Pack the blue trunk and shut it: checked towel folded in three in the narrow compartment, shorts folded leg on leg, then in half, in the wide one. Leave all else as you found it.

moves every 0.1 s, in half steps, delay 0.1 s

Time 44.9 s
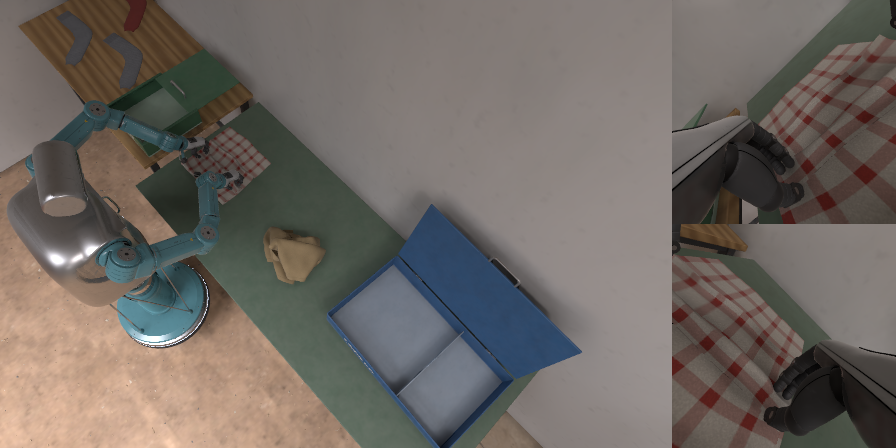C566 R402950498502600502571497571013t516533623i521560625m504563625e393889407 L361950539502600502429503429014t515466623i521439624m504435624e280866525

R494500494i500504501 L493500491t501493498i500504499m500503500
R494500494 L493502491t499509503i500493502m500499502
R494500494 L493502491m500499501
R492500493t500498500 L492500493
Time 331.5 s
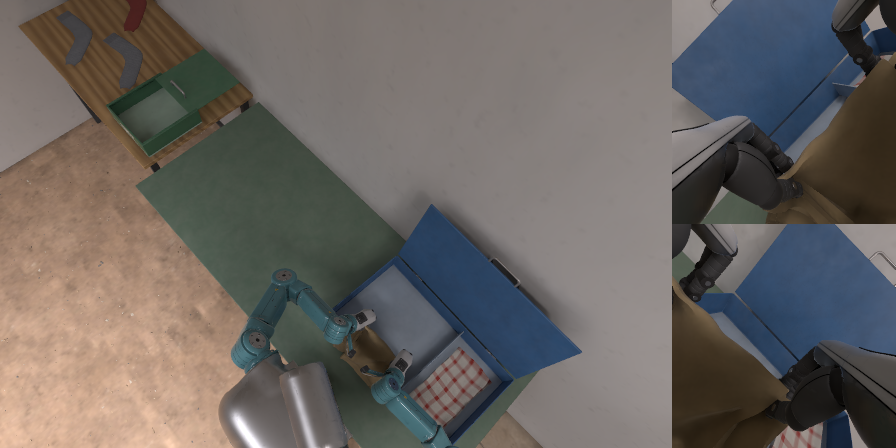C566 R570901301509599509568487572004t516534625i522552626m504554625e597873225 L542901334511599507418513444002t515469625i522452625m502452626e469887364

hold
hold
hold
R500500500 L500500500
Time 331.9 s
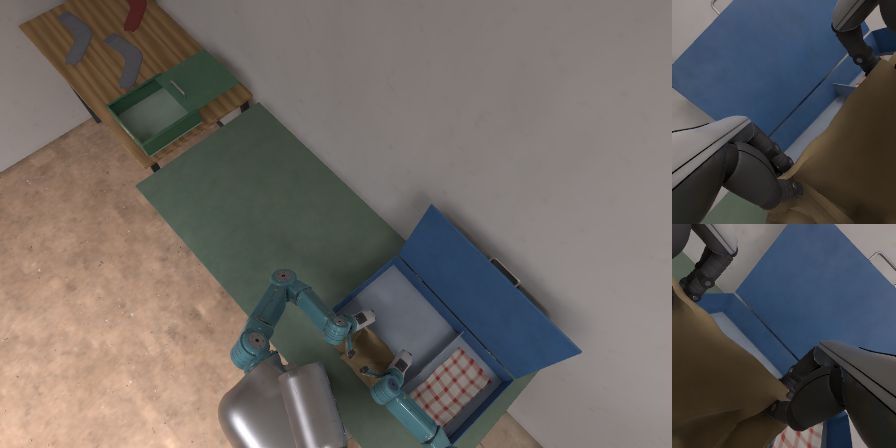C566 R570901301509599509568487572004t516534625i522552626m504554625e597873225 L542901334510599507418513444002t515469625i522452625m502452626e469887364

hold
hold
hold
hold
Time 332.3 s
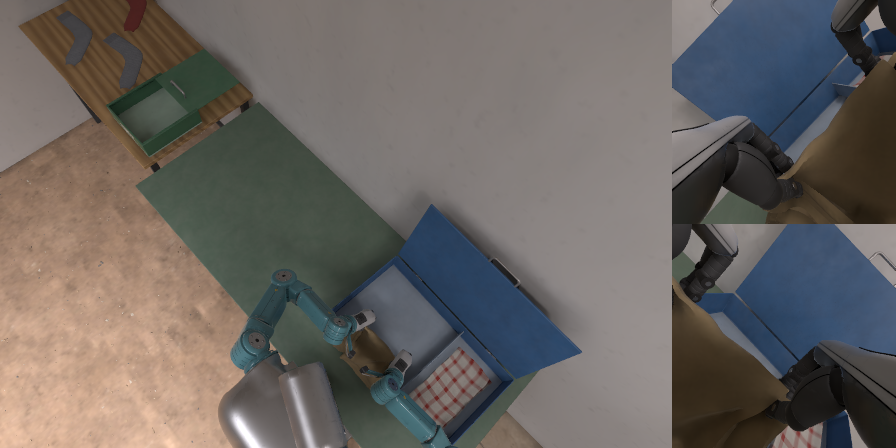C566 R570901301509599509568487572004t516534625i522552626m504554625e597873225 L542901334510599507418513444002t515469625i522452625m502452626e469887364

hold
hold
hold
hold
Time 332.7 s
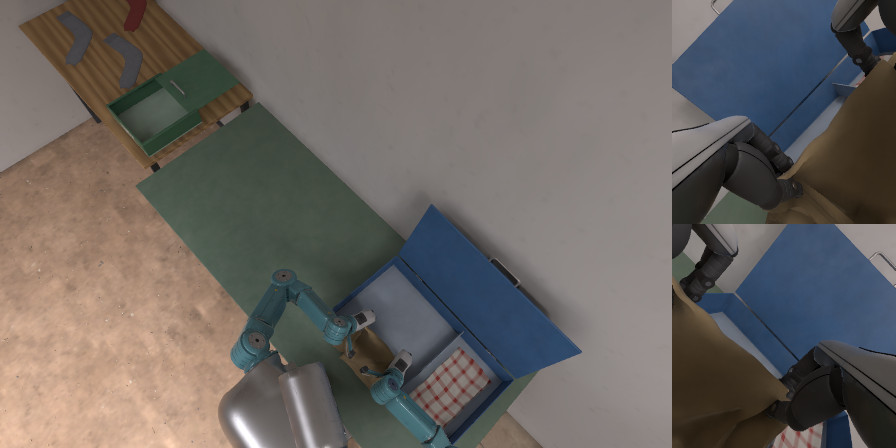C566 R570901301509599509568487572004t516534625i522552626m504554625e597873225 L542901334510599507418513444002t515469625i522452625m502452626e469887364

R507508504 L505508508
R514518511 L511518513
R520530517499500502500 L519530518499500502500
R524536522 L523536523
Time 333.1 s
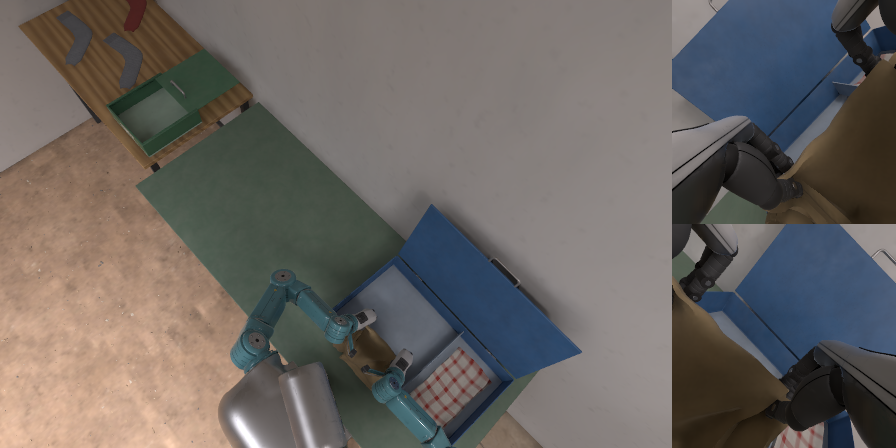C566 R572905303508599509568488572004t516534625i522552626m504554625e597875225 L544905336510599507418512444002t515469625i522452625m502452626e468888363

R528538524497500501500 L524538526499500502500
R530538525497500501500 L526538527499500502500
R528540524499500502500 L526540527498500503500
R528540524498500503500 L527540525
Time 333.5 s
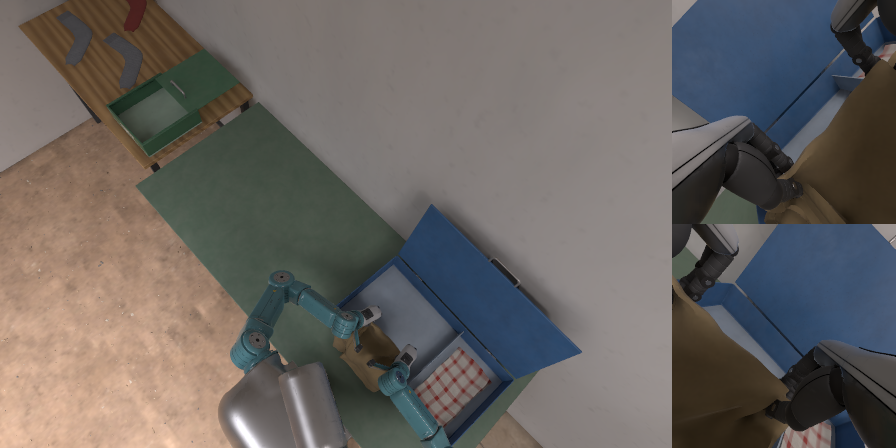C566 R578913308507599507568490572004t516534625i522552626m504554625e596877224 L550912341508600506418510443002t515469625i522452625m502452626e467889363

R528538524 L525540524499500502500
R528538524499500502500 L526540527499500502500
R529540522497500501500 L526540527498500503500
R531540523497500501500e498502508 L527540525
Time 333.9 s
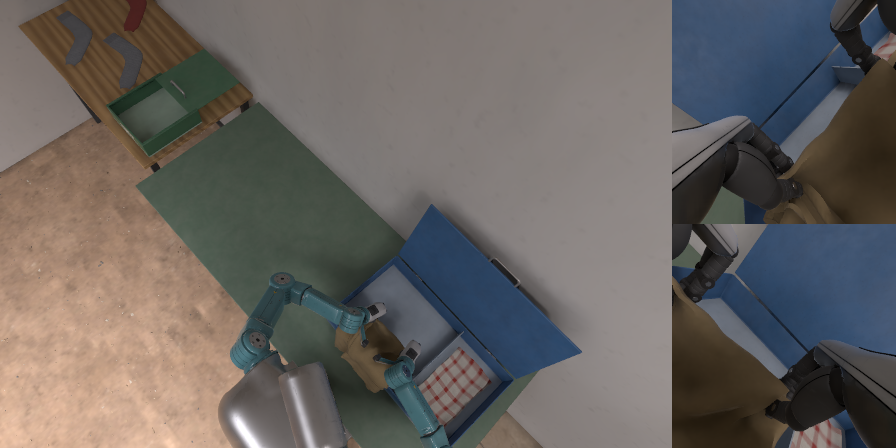C566 R583921313505600505568492572004t516534625i522552626m504554625e594880225 L555920346506600504418507443002t515469625i522452625m502452626e467891361

R531538523498500503500 L527540525499500502500
R530538525498500503500 L526538527498500503500
R526536523 L524536526
R525534520497500501500 L522534522499500502500e511498497
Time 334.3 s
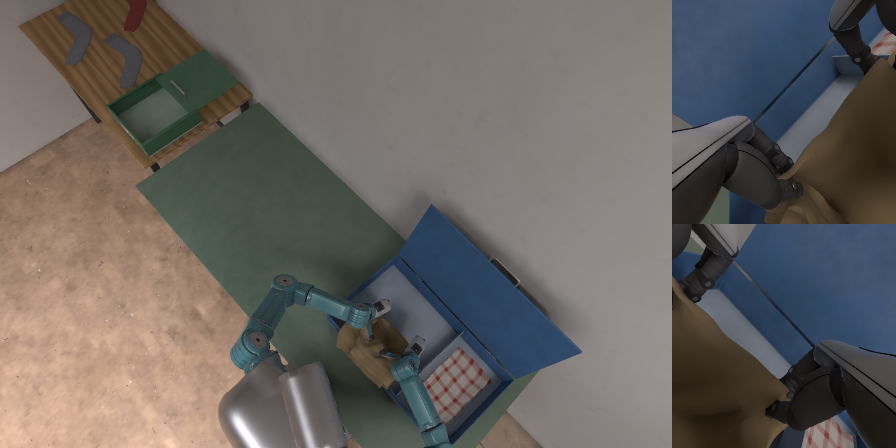C566 R589928317503600504569495573004t516534625i522552626m504554625e593881227 L561928350504600503418505443002t515469625i522452625m502452626e470892360

R521526515 L518528517499500502500
R514520511499500502500 L512518514499500502500
L505510508
hold
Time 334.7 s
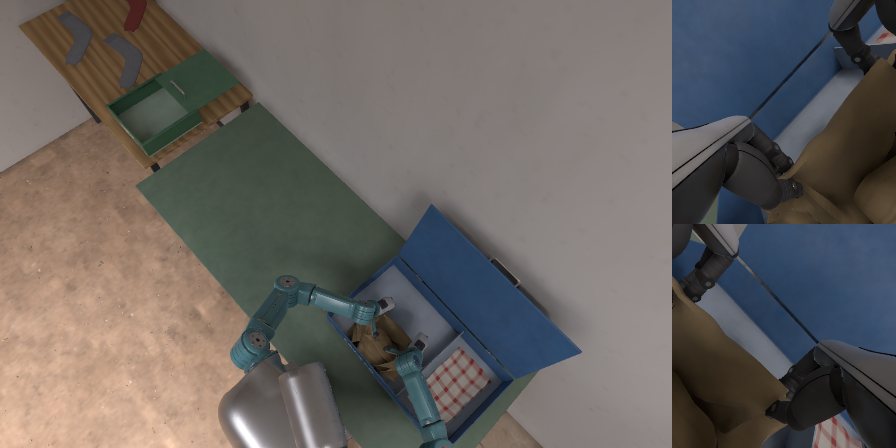C566 R592932320502600503569496573004t516534625i522552626m504554625e592881229 L563932353503600502418504443002t515469625i522452625m502452626e471891359

hold
hold
hold
hold
